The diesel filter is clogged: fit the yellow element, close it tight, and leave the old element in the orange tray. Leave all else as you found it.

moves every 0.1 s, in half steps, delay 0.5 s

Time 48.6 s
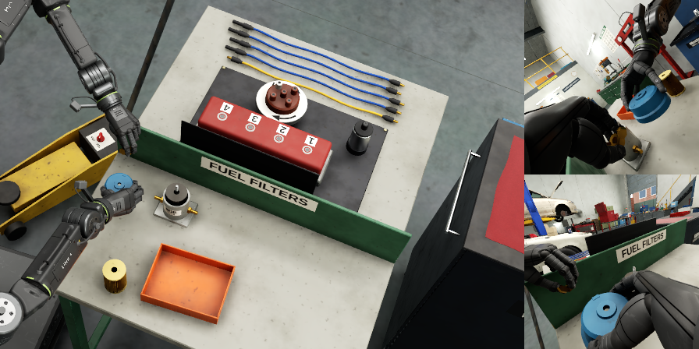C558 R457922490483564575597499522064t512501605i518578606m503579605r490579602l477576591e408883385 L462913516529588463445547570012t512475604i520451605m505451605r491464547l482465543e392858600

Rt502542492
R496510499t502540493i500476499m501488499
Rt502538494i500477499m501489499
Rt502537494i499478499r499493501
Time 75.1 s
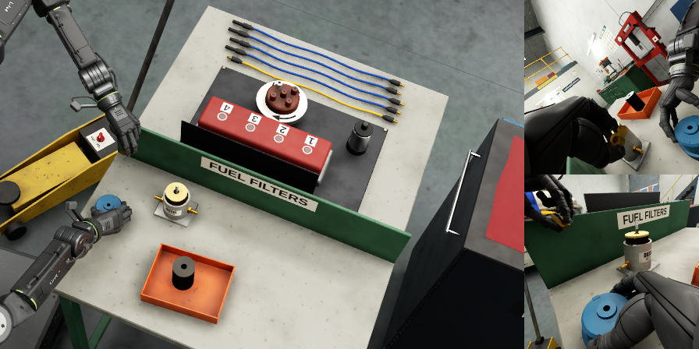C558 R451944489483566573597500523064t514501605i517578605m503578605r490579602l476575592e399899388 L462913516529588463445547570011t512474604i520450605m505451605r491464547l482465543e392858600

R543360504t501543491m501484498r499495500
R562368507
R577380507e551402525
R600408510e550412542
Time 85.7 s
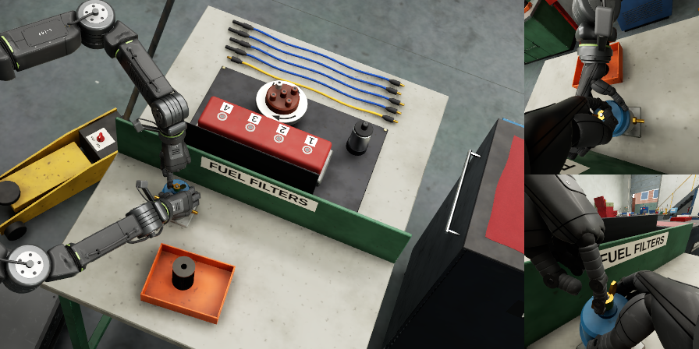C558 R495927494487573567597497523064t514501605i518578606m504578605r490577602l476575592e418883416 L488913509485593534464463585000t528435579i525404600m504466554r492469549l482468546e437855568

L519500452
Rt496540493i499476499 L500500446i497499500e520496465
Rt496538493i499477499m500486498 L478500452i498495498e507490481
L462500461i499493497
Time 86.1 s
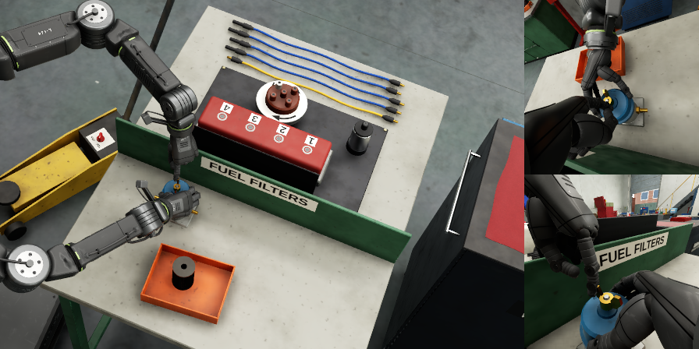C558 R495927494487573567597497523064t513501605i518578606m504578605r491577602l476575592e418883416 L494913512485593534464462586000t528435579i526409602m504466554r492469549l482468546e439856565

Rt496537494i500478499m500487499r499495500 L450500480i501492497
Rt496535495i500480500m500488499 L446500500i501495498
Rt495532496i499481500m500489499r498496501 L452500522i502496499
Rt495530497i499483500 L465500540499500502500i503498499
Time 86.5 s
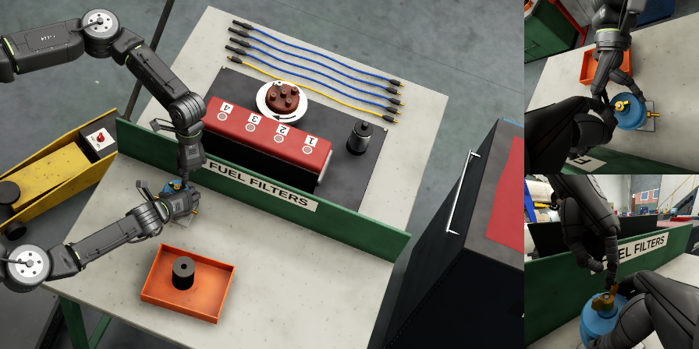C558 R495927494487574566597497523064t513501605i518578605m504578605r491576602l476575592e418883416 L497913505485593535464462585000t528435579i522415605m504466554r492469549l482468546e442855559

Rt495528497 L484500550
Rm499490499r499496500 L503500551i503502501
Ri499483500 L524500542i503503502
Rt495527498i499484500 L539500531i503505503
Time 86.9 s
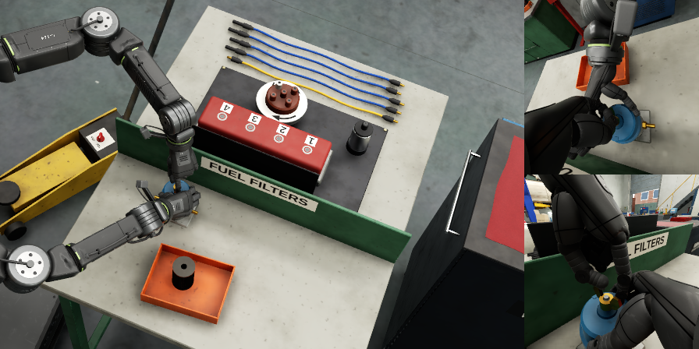C558 R495927494487573567597497523065t513501605i519578606m504578605r491576602l476575592e418883416 L490913503486593535463463585000t528435579i520405601m504466554r492469549l482468546e440854563

Rt495525498 L549502511i501507503
Rt495524499i500485501 L551502490i499508504
L542502471i495508504
Rt496523499m500490500 L530502456i492506503
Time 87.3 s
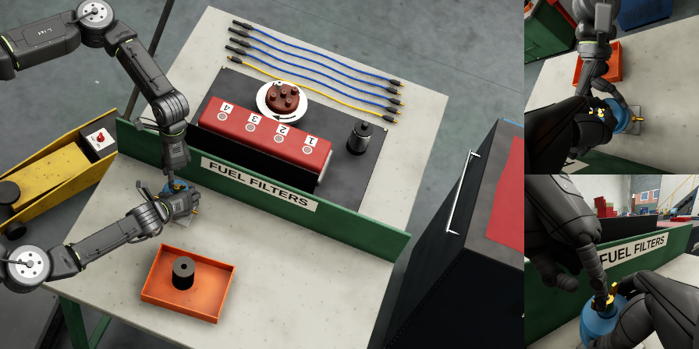C558 R495927494487573567597497523065t513501604i518578605m504578605r491577602l476575592e418883416 L489913510485593534464463585000t528435579i526399598m504466554r492469549l482468546e437855568

Rt497529497i499482500m500489499r498495501 L511502451i490503502
Rt498536495i499477499m500486499r498494501 L492504449i490501501e512496475
Rt498537494 L473504459i491498500e500492496
Ri499477499m500485499l500499500 L460502471i497488497e494490510
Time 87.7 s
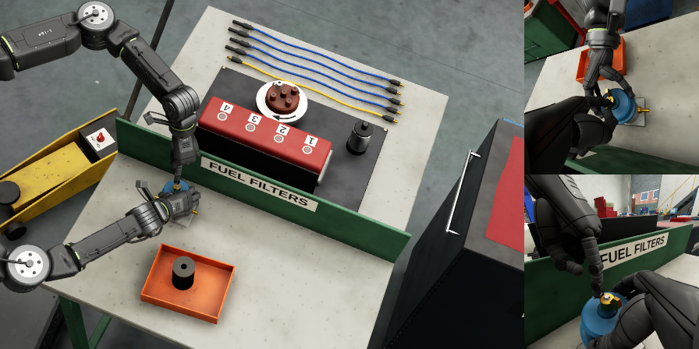C558 R495927494487574566597497523065t513501604i519578606m504578605r491577602l476575592e418884416 L495913510484593534465463586000t528435579i533408602m504466554r492469549l482468546e440856564

Rm500486499 L452502491i498483496
Rt498536495i500480499m500487499r499495501 L449502510i500479495
Rt498534496m500488499 L462504530i500479495
Rt498533496i499482500m500489499 L475506542i505482495
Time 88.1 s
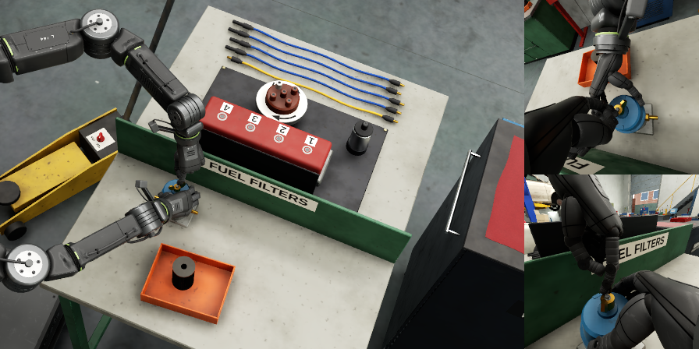C558 R495927494487574566597497523065t513501604i518578606m504578605r490577602l476575592e418883416 L495913504485593534465462586000t528435579i523426606m504466554r492469549l482468546e442855560

Rt498532497i499483500r499496500 L495506545i509487496
Rt498530497i499484500 L515506543i510491496
Rm499490499 L535504531i508496498
R496510499 L547504517
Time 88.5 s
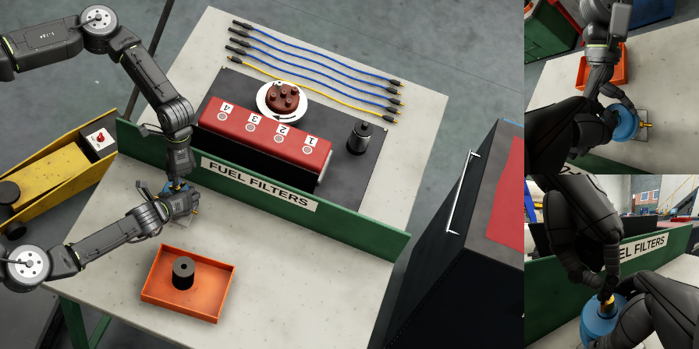C558 R495927494487574566597497523065t513500604i519577606m504577605r490577602l476574592e418884416 L489913505486593534463463585000t528435579i514415603m504466554r492469549l482468546e439854565

Rr499495501 L550502494i501503502
Rt498528498 L546502475i499503502
L533502460i496502502
L519504454i494500500
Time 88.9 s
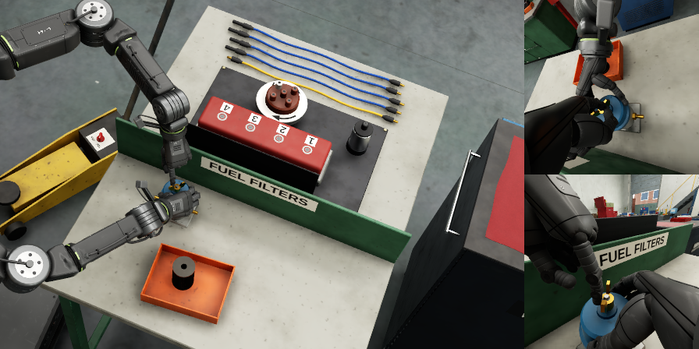C558 R495927494487573567597497523065t513500604i519578606m504578605r490577602l476574592e418884416 L490913511485593534464463586000t528435579i525399597m504466554r492469549l482468546e437855568

L508504475i491496499e513496479
L504504501i491493498e500496500
L503504514i492489497e496496509
Li491489497e497500507
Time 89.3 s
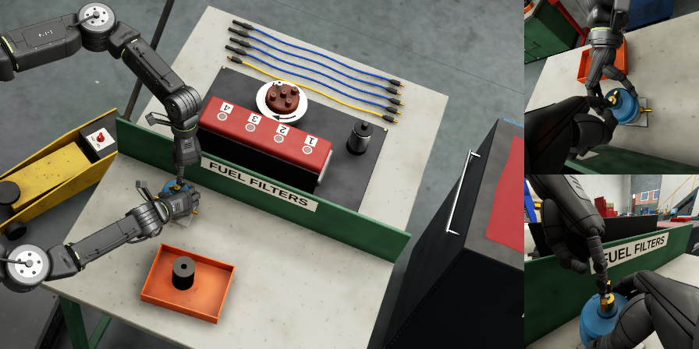C558 R495927494487574566597497523065t513500604i519578606m504578605r490578602l476574592e418884416 L496913510484593534465463586000t528435579i532407601m504466554r492469549l482468546e441856562

Li490487496
Li489489497
Li488488496
Li487489496
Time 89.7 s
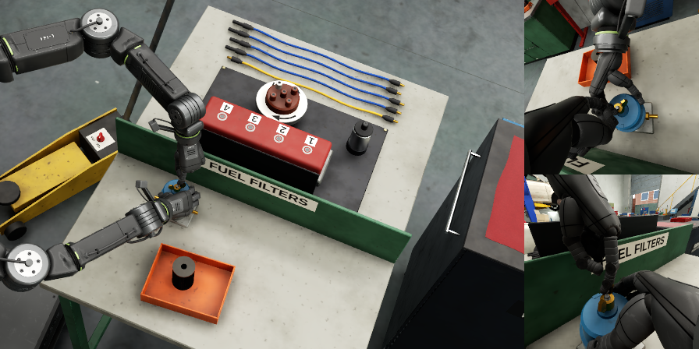C558 R495927494487574566597497523065t513500604i519578606m504578605r490578602l476574592e418884416 L496913507484593534465463586000t528435579i530416604m504466554r492469549l482468546e442855561

L509504495i486488495
L510504480i486488495
L511504468i485488495
L499504459
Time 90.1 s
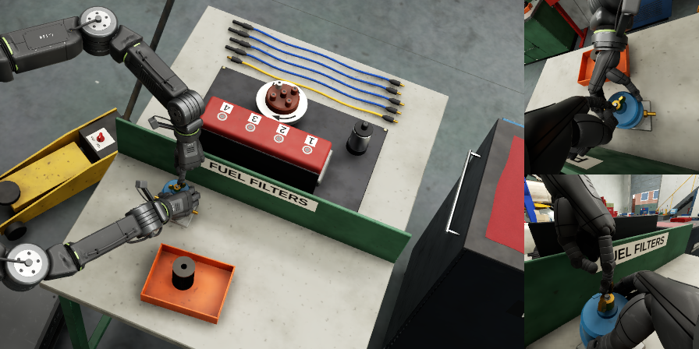C558 R495927494487574566597497523065t513501604i519578606m504578605r490578602l476574592e418884416 L496913508485593534466463586000t528435579i530411603m504466554r492469549l482468546e441855562

Rt498526498r500495500 L483504457i486485494
L468504468i488483494
L457504483i492477492
L455504504i495475492e480492533
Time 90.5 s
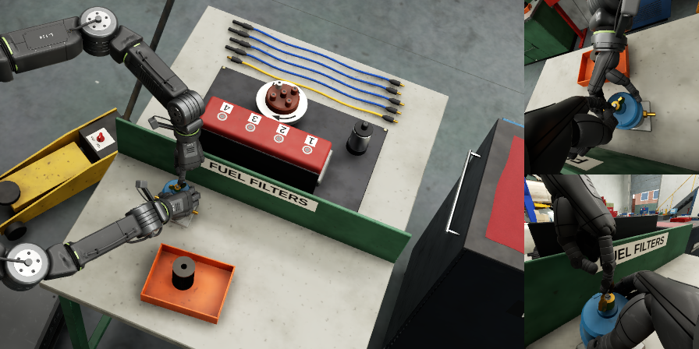C558 R495927494487574566597497523065t513501604i519579605m504579605r490578603l476574592e418884416 L496913506484593534466463586000t528435579i526417604m504466554r492469549l482468546e442855560

Rt499526498i499484500r499495501 L457504522i500473490
Rt498526499i499486500m500491500 L469504535i504476491
Rt498526499i498488500m500492500 L485506543i507480491
Rt498525499i498490500r501496500 L507506542i510485492
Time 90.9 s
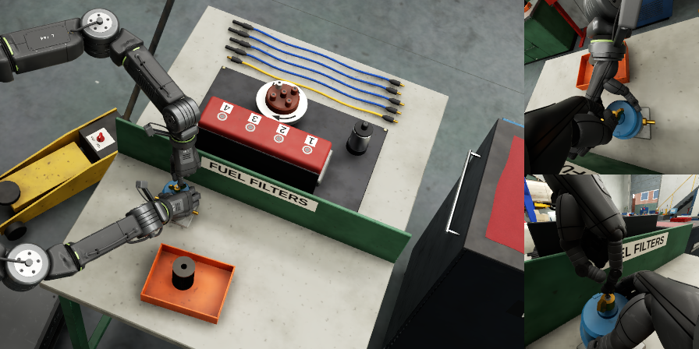C558 R495927494487574566597497523065t513500604i519578606m504578605r490578602l476574592e418884416 L493913503485593534464463585000t528435579i511422605m504466554r492469549l482468546e442855561

Rt498524499 L527502535i512490494
Ri499489500 L541500516i511496498
L548500498i509499499
L544500477i507502501
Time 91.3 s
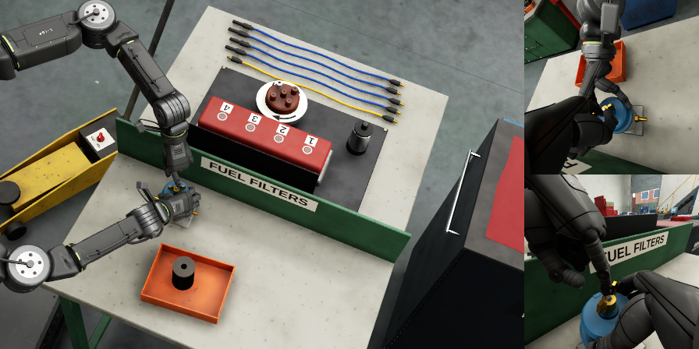C558 R495927494486574566597497523065t513499604i519576606m503577605r489578603l476574592e418884416 L489913508485593534462463585000t528435579i508398597m504466554r492469549l482468546e438854567

Rt497522500 L533500461i505502500
Rm501492500 L516500450i504501500
L496500447i502499499
Rt497523499r501495501 L476498452i501500499e508496486
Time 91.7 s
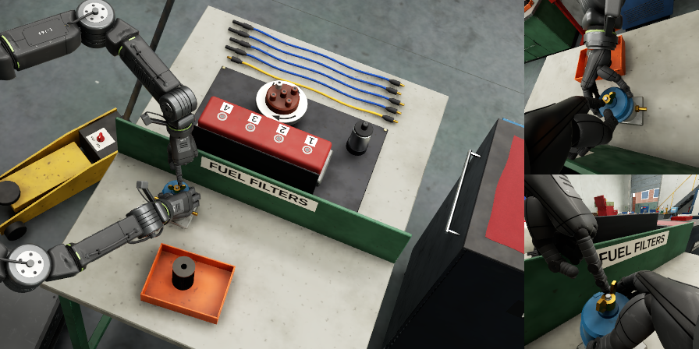C558 R495928494486574566597498523065t514500604i519577606m503578605r489579602l476574592e418884416 L495914512484593534464462585000t528435579i523394595m504466554r492469549l482468546e439855566

Rt497527498i499487500 L458498464i501499498e497494501
Rt497528498m500491499 L448498484i501499498e491492518
L447500504i501500497e484492530
Rt497526499r501496500 L454500525i502501497e478496539
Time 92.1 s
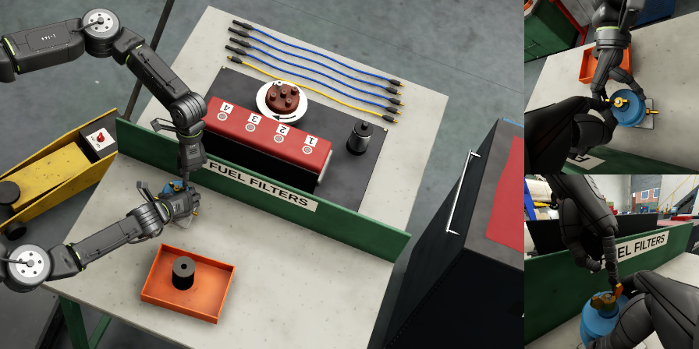C558 R495928494486574566597498523065t514499604i519577606m504577605r489578602l476574592e418884416 L498914506484593534464462585000t528435579i526402600m504466554r492469549l482468546e442856560

Rt497525499i498488501m500492500 L467500540i502500497
Rt497524499 L487498549i502502499
L506498550
Rt497528498i499485500m500491500r501495501 L527500541i500505502
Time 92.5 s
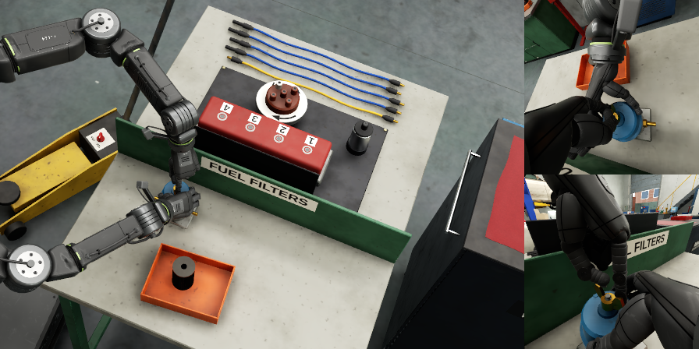C558 R495928494486574566597498523065t514500604i519577605m504577605r489579603l476574592e418884416 L491914502485593534463462585000t528435579i524403601m504466554r492469549l482468546e441854562

Rt497532497i499482499m500489499r501494501 L540500529i498506503
Rt498533496 L548500509i498506504
Rr501495500 L550500488i497506504
Rt497531497i499484500 L539500468i497504503
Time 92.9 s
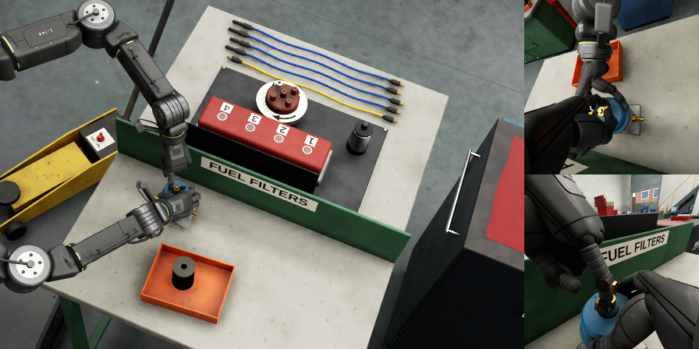C558 R495928494486574566597498523065t514500604i518577606m504578605r489579602l476574592e418884416 L488914508485593534464463585000t528435579i527400596m504466554r492469549l482468546e438854568

Rt497528498i499485500m501490499 L525502454i497501501
Rt497526498i499487500 L504500448i497498500
Rt496524499m500491500 L484500448i496497500
Ri498488500 L464500460i496496499e502494494
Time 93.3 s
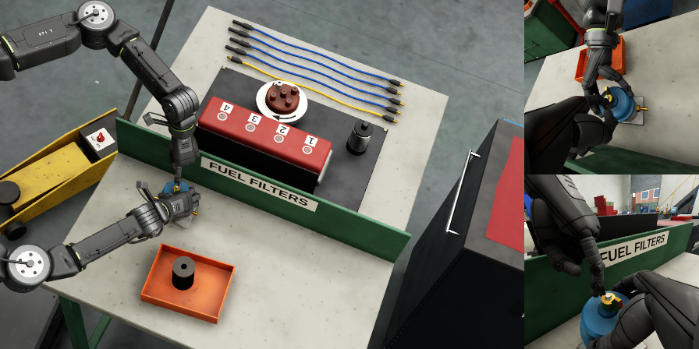C558 R495928494486574566597498523064t514500604i518577606m503578605r489579603l476574592e418884416 L496914511484593534464463586000t528435579i528409601m504466554r492469549l482468546e439855565

Rt496523499m500492500 L449500475i496495499e492490514
L445500497
Rt496525499 L448500516i500496499
L462500536i502498499
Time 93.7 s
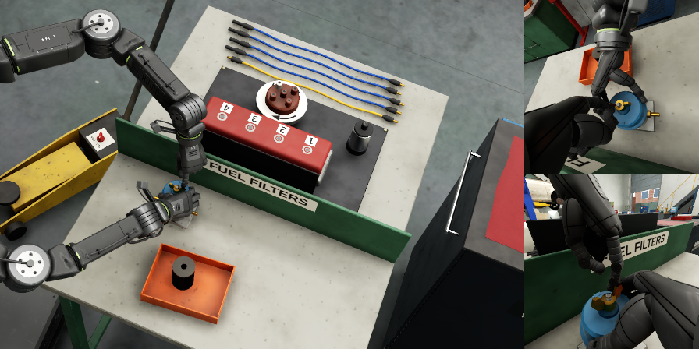C558 R495928494486574566597498523065t514500604i519577606m504578605r489579602l476574592e418884416 L497914504485593534464462585000t528435579i524412603m504466554r492469549l482468546e442856559

L477500547i504501500
L499500551i504503501
L517500548i504507503
L535500536i502509504
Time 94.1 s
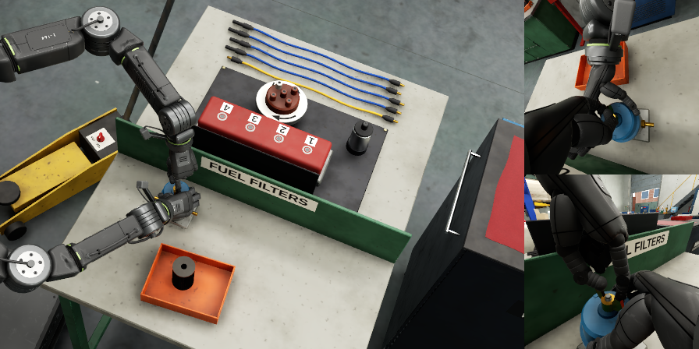C558 R495928494486574566597498523065t514499604i518577606m504577605r489578602l476574592e418884416 L490914503485593534463463585000t528435579i518403600m504466554r492469549l482468546e441854563

L548502519i499511505
L552502495i497510505
L545502479i497508504
L519500486i497505502
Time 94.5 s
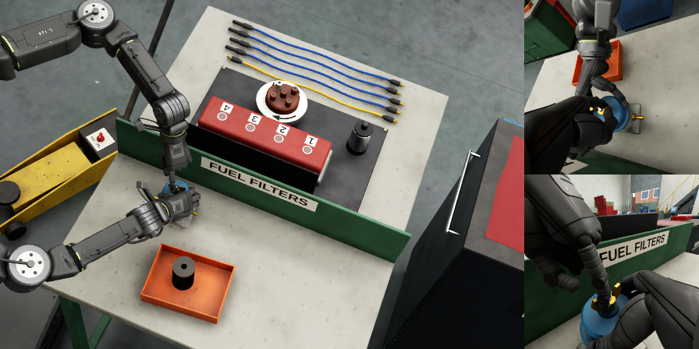C558 R495928494486574566597498523065t514500604i518577606m504578605r490579602l476574592e418884416 L489914510485593534464463586000t528435579i527399597m504466554r492469549l482468546e437855568

Rt496526498i499486500m500491499 L494500500i498501501
L484500509i497501500
L486498509i498497499
Rt495525499i499487501m500492500 Li499495498
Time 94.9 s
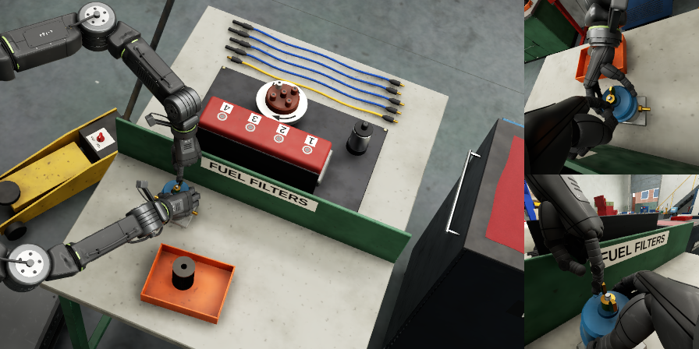C558 R495928494486574566597498523065t514500604i518577606m504578605r490579602l476574592e418884416 L496915510484593534464463586000t528435579i527413604m504466554r492469549l482468546e440856564

hold
Rt495523499i500488500
Rt496528498i500485500m500491500
Rt496532497i499483500m500490500r501494501 L499500497
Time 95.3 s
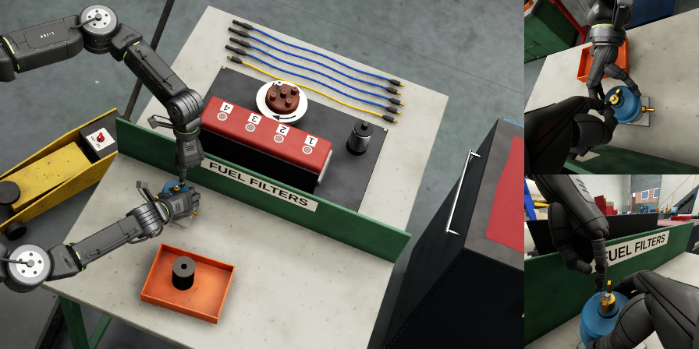C558 R495928494486574566597498523065t514500604i518577606m504577605r490579602l476574592e418884416 L495915511485593534464463585000t528435579i524413604m504466554r492469549l482468546e440856565

L509498488
Rt496530497i499485499m500490499 L518496477e519496469
Rr501495500 L517496464e522496461
L508496454i500498499e517496462
Rt495528498i499486500m500491499r502496500 L491498451i500496499e513496473
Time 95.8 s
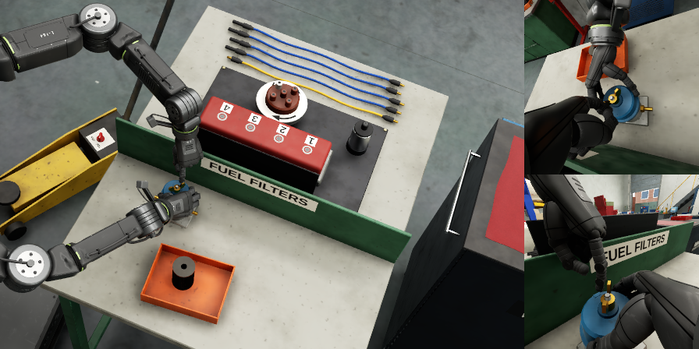C558 R495928494486574566597498523064t513500604i518576606m504577605r490579603l476574592e418884416 L495915511485593534464462585000t528435579i524408602m504466554r492469549l482468546e439856565

Rt495525499i498488501m500492500 L477500456
Rt495522499i498490501 L461500467i501495498
Rm500493500 L453500483
Rt496526499i499487500m500492500 L450498501i502496498
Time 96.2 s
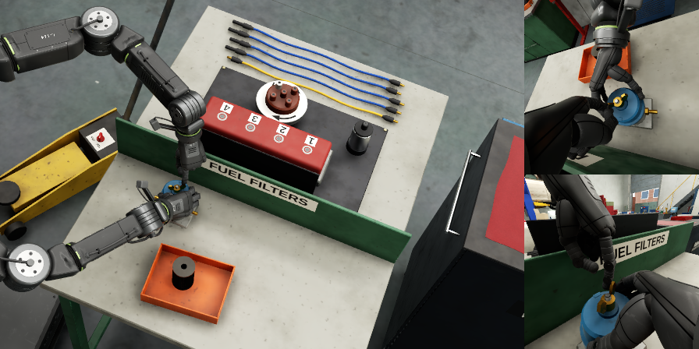C558 R495928494486574566597498523064t513500604i519576605m504577605r490579602l476574592e418883416 L497914506484593534464462585000t528435579i524412603m504466554r492469549l482468546e442855560

Rt496530498i499484500m500491500r501495501 L454498518i503497499
Rt496531497m500490499 L465498533
L478500543i503501500
L497500546i503503501
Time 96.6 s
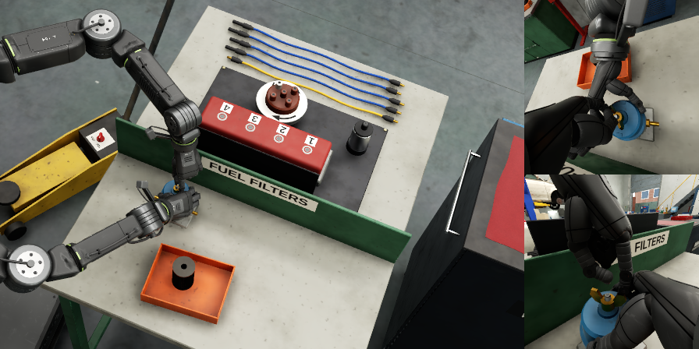C558 R495928494486574566597498523065t513499604i518577606m504577605r490579602l476574592e418884416 L492914502485593534463462585000t528435579i522407601m504466554r492469549l482468546e442854560

L515500545
L530498533
L541500521i499506503
Rt496529498i499485500m500490500r500496500 L547500501i498506503
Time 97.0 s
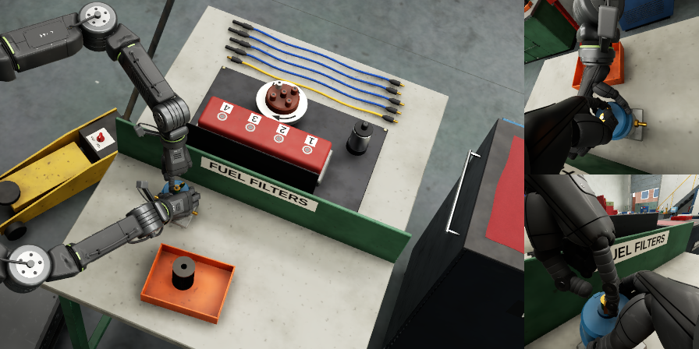C558 R495928494486574566597498523065t514500604i518577606m504577605r490579603l476574592e418884416 L488914507485593534463463585000t528435579i525401599m504466554r492469549l482468546e439854566

L545500485i496506503
L536500469i494507503e526496452
L523500458i493504502
L505498450
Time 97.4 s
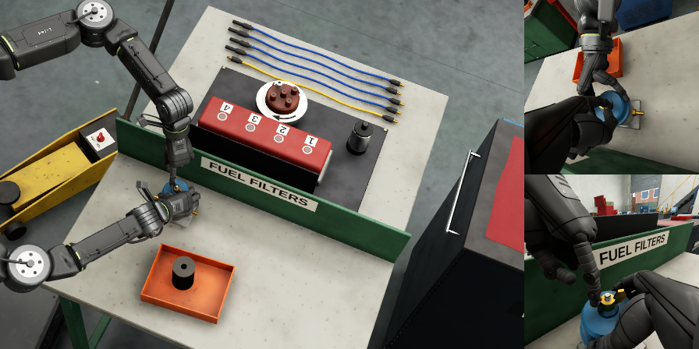C558 R495928494486574566597498523064t513500604i518577606m504578605r490579603l476574592e418884416 L491914511485593534464463585000t528435579i529403599m504466554r492469549l482468546e438855567

Rr501495500 L488500450i497500500
L471500460i498497499
L460500471i499495499
L451500489i501493498
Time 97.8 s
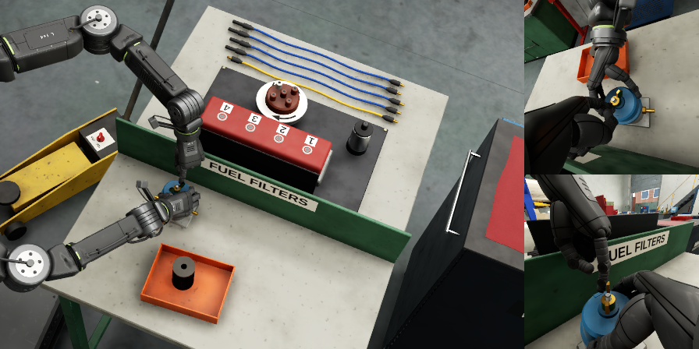C558 R495928494486574566597498523064t513500604i519576606m504578605r490579603l476574592e418884416 L497914509484593534464462586000t528435579i525414604m504466554r492469549l482468546e441855561

L449500503i502492498
L454504518i505492498
Rt497531497r501495501 L462506530i508493498
Rt497533497 L475506535i512495498
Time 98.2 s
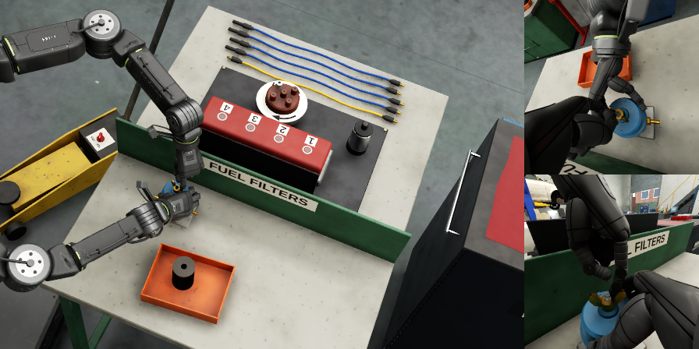C558 R495928494486574566597498523064t513499604i519576606m504577605r490579602l476574592e418884416 L494914502485593534463463585000t528435579i518417605m504466554r492469549l482468546e442854560

L486506535i515499500
L498504532i516504502
Rr500496500 L505504526i515510505
L507504520i514514507
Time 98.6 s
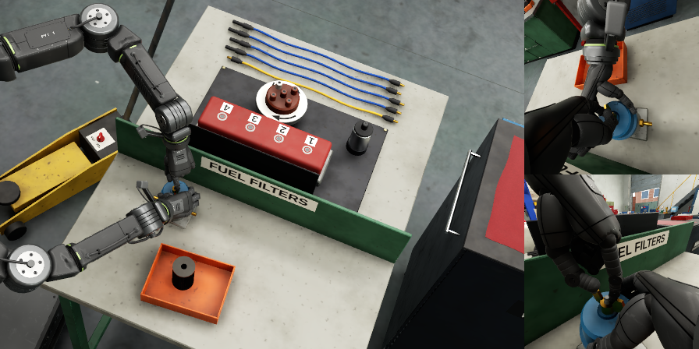C558 R495928494486574566597498523065t513498604i519575606m504576605r490578602l476574592e418883416 L489914504486593534462463585000t528435579i512404600m504466554r492469549l482468546e439854565

L505504515
Li509518509
Li508520510
L495502507i506522510
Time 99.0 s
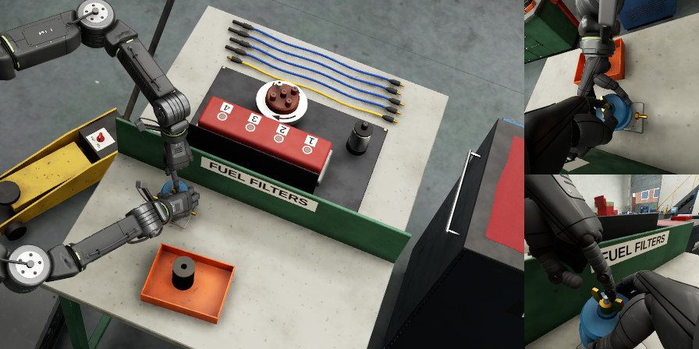C558 R494928494486573566597497523065t513498604i519575606m504576605r490578603l476574592e418884416 L490915509485593533462464585000t528435579i520391592m504466554r492469549l482468546e438855568

L493502506i505524511
Li504526511
Li503527511
Li502528511
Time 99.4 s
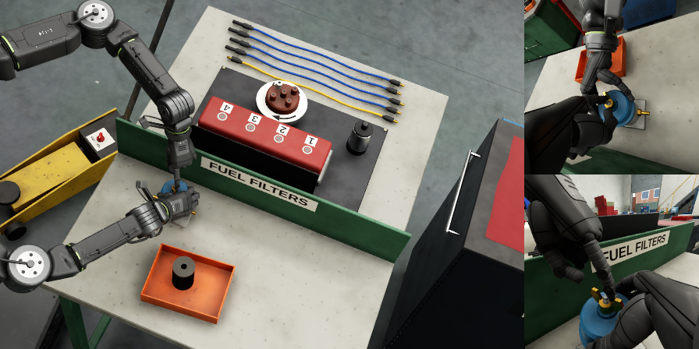C558 R494928495486573566597498523065t514498604i519575606m504576605r490578603l476574592e418884416 L491915510485593533462464585000t528435579i527391592m504466554r492469549l482468546e438855568

Li501529511
L491504505i501530511
R500506494 L499502497i500531510
R501508492t495535496i498485499r501496500 L507502488i500532510
R501510492 L513500477i500532509
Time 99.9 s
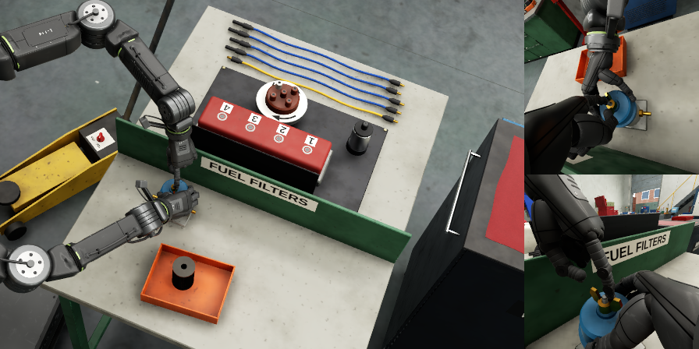C558 R494928495486573567597497523065t515498604i519575606m505576605r490577603l476574592e418884416 L491914510485593533462464585000t528435579i527395595m504466554r492469549l482468546e438855567

L515500474i499531508e522496461
L516502476i498532506
Rt494532497i499486500m499492499 L513504479
Rt494530498r500496500 L510506487i497523502
Rt493529498i499487500 L504504491i499512499
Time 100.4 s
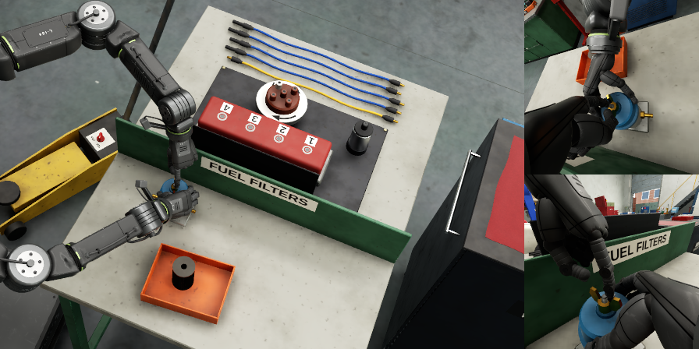C558 R494928495486573567597497523065t515499604i519576606m505576605r490577603l476574592e418884417 L492914508485593533462464585000t528435579i527402599m504466554r492469549l482468546e439855565

Rm499492500 Li498505500
Li498501500
Li499498500
Li501488499
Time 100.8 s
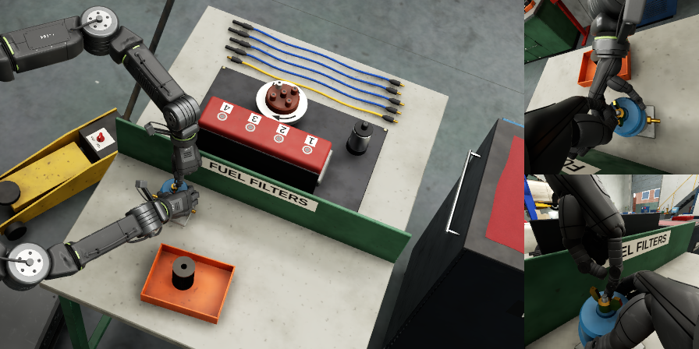C558 R494928495486573566597497523065t515499604i519576606m505576605r491578603l476574592e418884417 L495914505485593534463463585000t528436580i526429606m504466554r492469549l482468546e442855560

Li501483498
Li501482497
L498496499i500482496
L499488502i500483495
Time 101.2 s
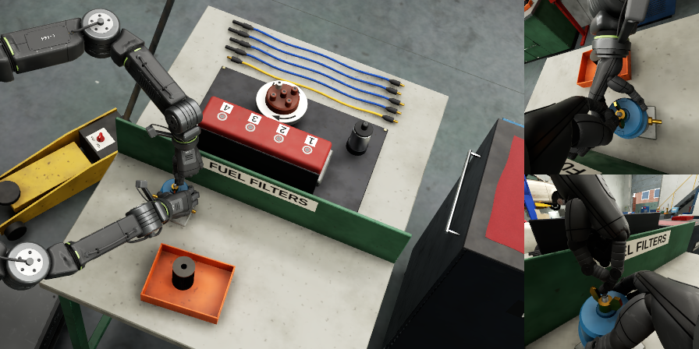C558 R494928495486573566597497523065t515499604i519576606m505577605r490578602l476574592e418884417 L495915504485593534464463585000t528436580i524428606m504466554r492469549l482468546e442855560

L499474504i499488496
L501460503i499497499
L501462498i500501501
L501474498
hold
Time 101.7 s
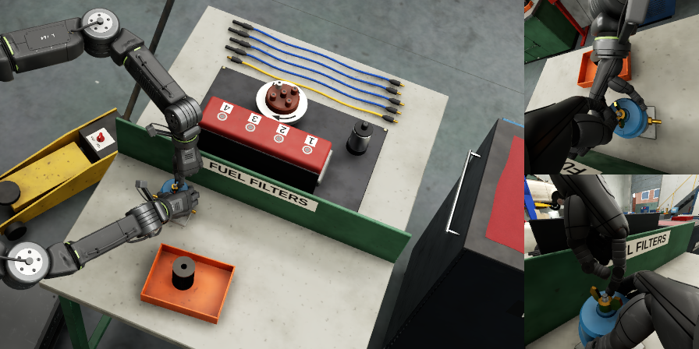C558 R494928495486573566597497523065t515499604i519576606m505577605r490578602l476574592e418884417 L495914504485593534464463585000t528435579i525412603m504466554r492469549l482468546e442855560

Li500501500
hold
hold
L499514497
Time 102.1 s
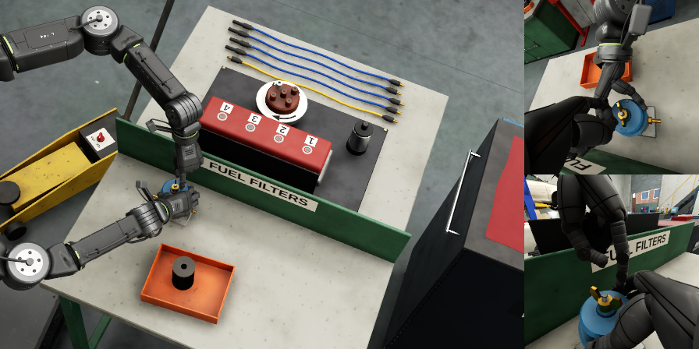C558 R494928495486573566597497523065t515499604i519576606m505577605r490578602l476574592e418884417 L495909505485593534464463585000t528435579i524407602m504466554r492469549l482468546e442853560

R498510495 L500530496
L500538496
L499536493
L491526490
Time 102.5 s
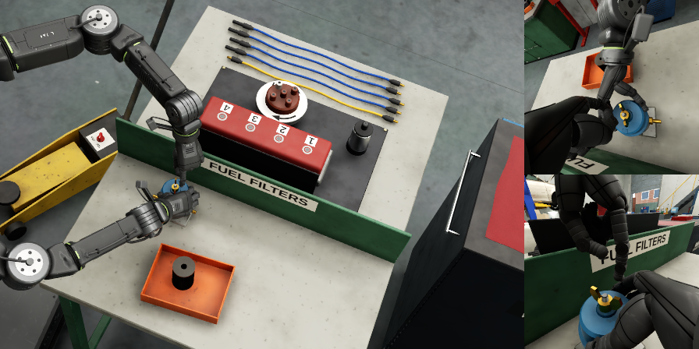C558 R494928495486573567597497523065t515499604i519576606m505577605r490578602l476574592e418884417 L496908505485593534464463585000t528435579i524408602m504466554r492469549l482468546e442852560

L483516484
L475508486
Re499504502 L470502488e494494510
L468500494e492494514
